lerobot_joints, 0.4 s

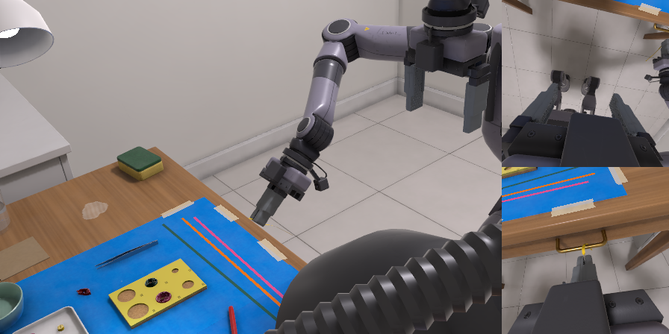R joints 89 72 -111 110 -148 38 -109, 539 -373 699, 76 1 -64, 0 -100 -1, 1. L joints 136 -7 -106 59 -41 98 -118, 401 -48 998, 0 0 -100, 0 -100 0, 94. Torso joints 164. Camera 1033 443 1385, -44 -74 -51, -82 57 -11
{"right_j1.pos": 89.3, "right_j2.pos": 72.4, "right_j3.pos": -111.1, "right_j4.pos": 109.9, "right_j5.pos": -148.0, "right_j6.pos": 38.1, "right_j7.pos": -109.1, "right_grip.pos": 1, "left_j1.pos": 135.8, "left_j2.pos": -6.8, "left_j3.pos": -105.6, "left_j4.pos": 58.5, "left_j5.pos": -40.9, "left_j6.pos": 98.1, "left_j7.pos": -117.6, "left_grip.pos": 100, "t1.pos": 164.1}

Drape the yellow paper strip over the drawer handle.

{"right_j1.pos": 89.2, "right_j2.pos": 72.8, "right_j3.pos": -111.0, "right_j4.pos": 110.5, "right_j5.pos": -148.3, "right_j6.pos": 38.2, "right_j7.pos": -109.0, "right_grip.pos": 0, "left_j1.pos": 135.8, "left_j2.pos": -6.8, "left_j3.pos": -105.6, "left_j4.pos": 58.5, "left_j5.pos": -40.9, "left_j6.pos": 98.1, "left_j7.pos": -117.6, "left_grip.pos": 100, "t1.pos": 164.1}
